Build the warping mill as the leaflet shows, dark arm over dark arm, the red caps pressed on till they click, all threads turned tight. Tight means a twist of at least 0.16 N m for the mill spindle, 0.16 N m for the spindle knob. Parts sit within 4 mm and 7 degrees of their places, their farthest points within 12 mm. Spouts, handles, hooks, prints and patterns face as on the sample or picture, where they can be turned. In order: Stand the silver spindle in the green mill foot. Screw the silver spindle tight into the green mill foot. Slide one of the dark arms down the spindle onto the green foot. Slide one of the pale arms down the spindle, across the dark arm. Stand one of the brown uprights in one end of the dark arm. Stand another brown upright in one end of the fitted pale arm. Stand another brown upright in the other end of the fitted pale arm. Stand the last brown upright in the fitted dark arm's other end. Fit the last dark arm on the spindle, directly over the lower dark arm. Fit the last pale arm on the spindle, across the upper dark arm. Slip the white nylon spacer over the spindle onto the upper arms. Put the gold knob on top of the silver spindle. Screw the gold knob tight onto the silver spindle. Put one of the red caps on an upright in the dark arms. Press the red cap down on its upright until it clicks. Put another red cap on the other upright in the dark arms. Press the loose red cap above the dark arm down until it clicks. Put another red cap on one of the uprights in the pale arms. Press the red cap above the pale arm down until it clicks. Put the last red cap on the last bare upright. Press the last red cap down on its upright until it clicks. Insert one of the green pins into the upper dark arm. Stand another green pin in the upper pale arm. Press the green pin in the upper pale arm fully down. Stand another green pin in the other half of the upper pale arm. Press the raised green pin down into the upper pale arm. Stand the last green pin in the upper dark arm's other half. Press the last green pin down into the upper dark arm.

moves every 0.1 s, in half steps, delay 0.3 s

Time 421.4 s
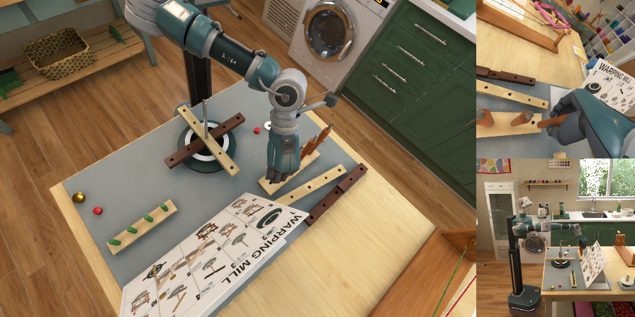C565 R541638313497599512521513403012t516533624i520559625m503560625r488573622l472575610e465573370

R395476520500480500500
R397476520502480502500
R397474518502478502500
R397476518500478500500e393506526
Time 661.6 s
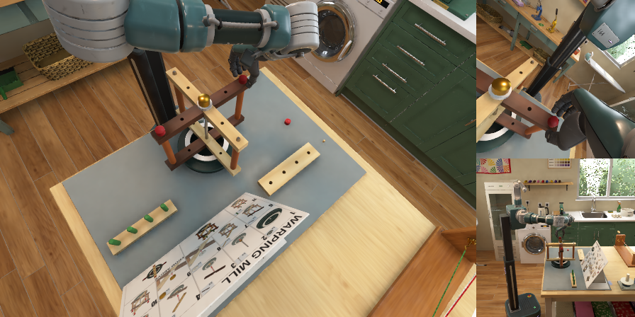C565 R515615365499600500436500577034t515522624i521571625m504572626r488572622l473574609e459549326

R517500483
R512510490
R504520498
R500524502
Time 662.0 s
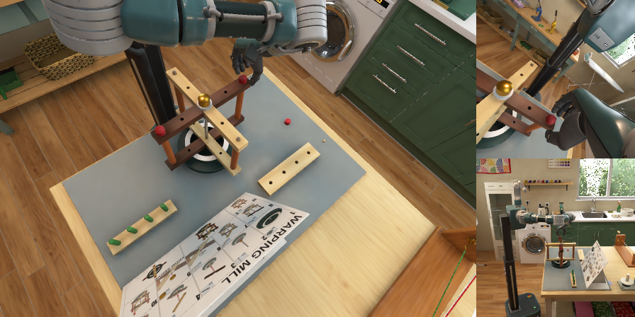C565 R516610362499600500436500577034t515522624i521571625m504572626r488572622l473574609e460547326

R498528502
R498530500i500502501
Rm500503501
R500528498i500504502m500505502
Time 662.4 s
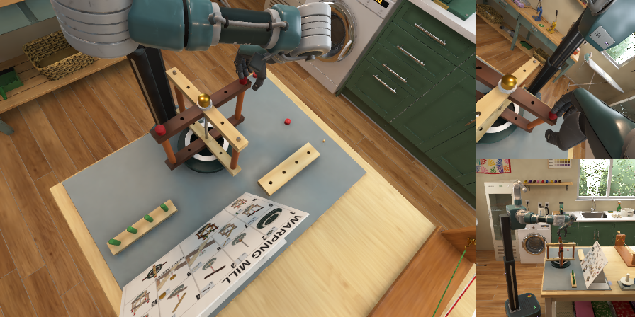C565 R518612360499600500435499576032t515522624i521570625m504569624r488572622l473574609e461548327

hold
Ri501505502m499506502
R500522500i501505502
R500510500i501505502m500506502
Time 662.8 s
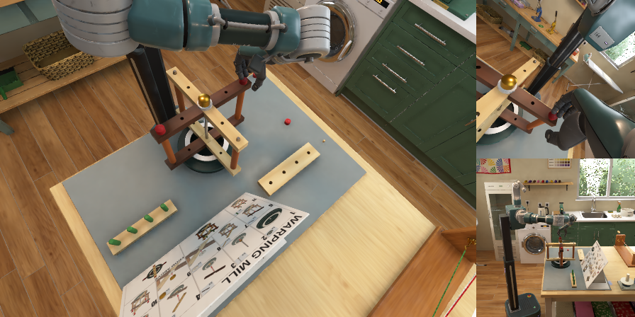C565 R518613361499600501436498576031t515522624i521569624m504568624r488572622l473574609e462549327

R498498502i501505502m500505502e494488498
R494490506
R487488515
R479490527i500498499m500498500
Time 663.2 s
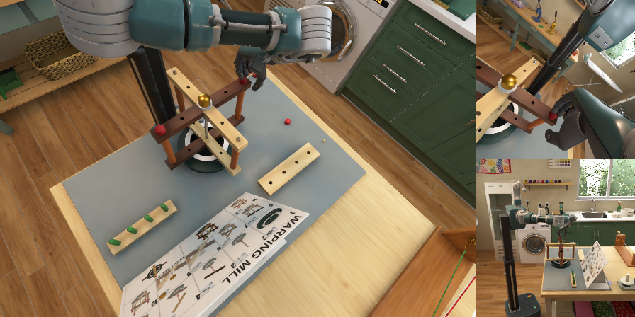C565 R518613360498600501436498576035t515522624i521571625m504572625r488572622l473574609e462549327

R477500527i499497499m500497499
R485512521m500497499
R492520512
R498524506
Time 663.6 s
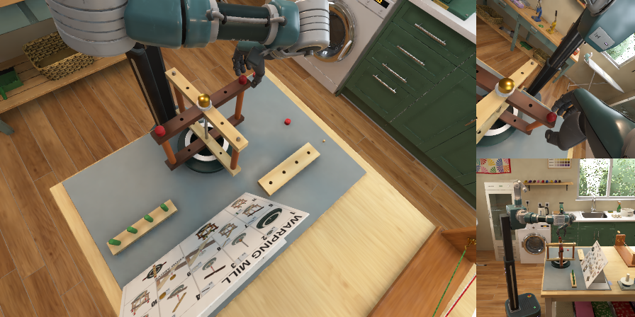C565 R516611362499600500436500577037t515522624i522574626m504575626r488572622l473574609e460547326

R500518502
hold
R498500504
hold
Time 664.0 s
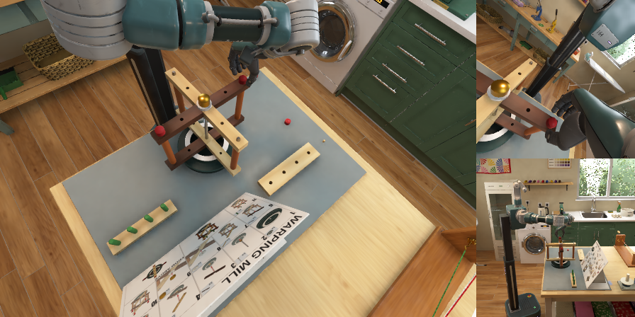C565 R514615365499600500436500576035t515522624i521572626m504572625r488572622l473574609e459548326

hold
Rt500505500i500494500m500495500r500494500l500495500
hold
Rt500505500i500493500m500495500r500494500l500495500
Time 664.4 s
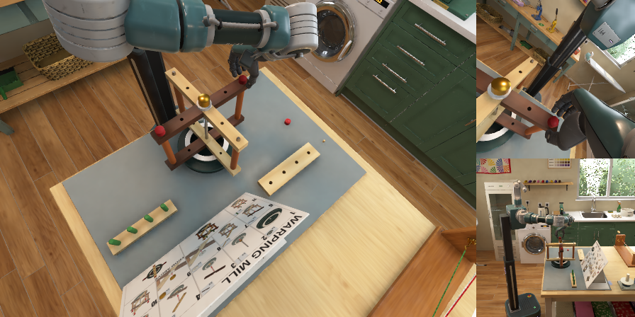C565 R514616365499600500436500576035t515522624i521572626m504572625r488572622l473574609e459549326

Rt500505500i500493500m500495500r500494500l500495500
Rt500505500i500493500m500495500r500494500l500495500
Rt500505500i500493500m500495500r500494500l500496500
Rt500505500i500498499m500495500r500494500l500496500
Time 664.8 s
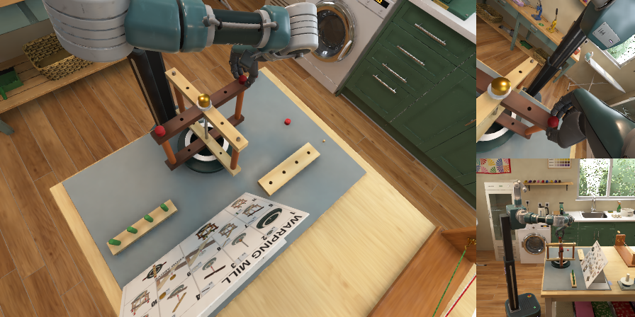C565 R514616365499600500436500577024t515527625i521565626m504567625r488565622l473569609e459549326

Rt500500499m500494500r500494500l500496500
Rt501505498i500495498m500499499l500492500
Rt501507498i500493499
R498498502i500495500
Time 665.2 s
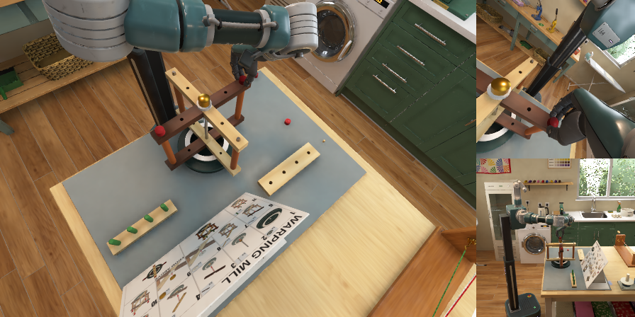C565 R514616365499600500436500577016t515530625i521561626m504562626r487558622l472563609e459549326

R498494502t500506499
R498492504
R500490504
R500492504
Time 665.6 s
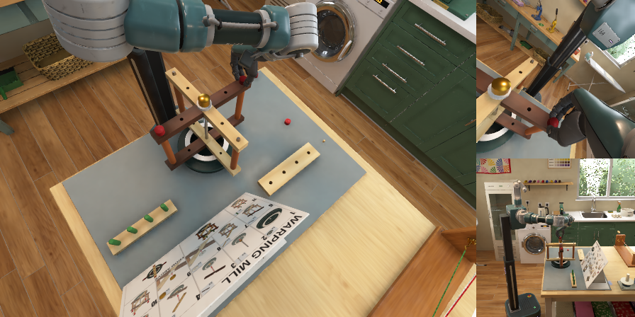C565 R514615365499600500436500577016t515530624i521560626m504562625r488554622l472556609e459549326

hold
R498496504m500498499
Rt500507498i500495498
Rt501508498i500494498m500497499r500499500l500499500
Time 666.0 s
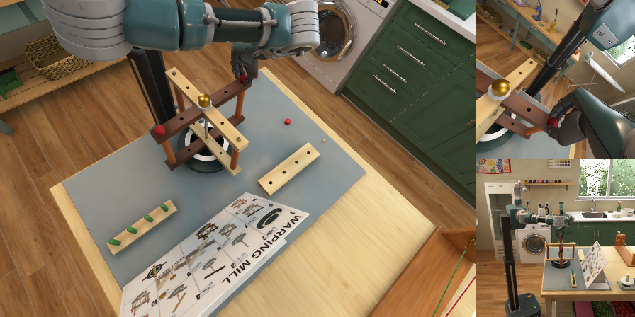C565 R514614365499600500436500577015t515531625i521559627m504562625r488554622l472556609e459548326

R498490504t500504499i500498499m500499500
R498478504t500498500i500501500m500501500r500501500l500501500
R500464502500506500500t499493501i500507501m500504501r500504500l500505500
R504452502500516500500t500489501i500513500m500509500r501509499l500514500e486476497
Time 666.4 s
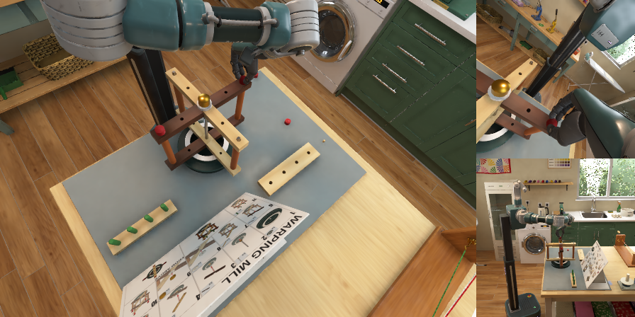C565 R514614365499600500436500577009t515534624i522556625m504561625r488554622l472556609e459548326

R512456506500524500500t500489501i500513500m500510500r500513500l500513501
R526474509500530500500t500493500m500507500r500511500l500511500
R545504512500536500500t500497500r499510500l500507500
R563536516500540500500
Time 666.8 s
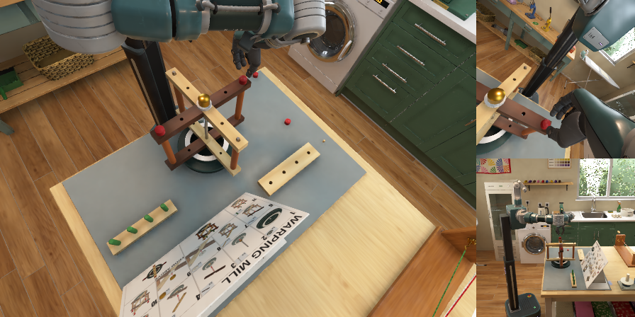C565 R515605365500600500442500581024t515527624i521565626m504567625r488560621l472564609e457545325

R571558517500540500500r500503500
R573566517500540498500e539530515
R571568517500542498500e539528517
R571568517500542498500e543530520
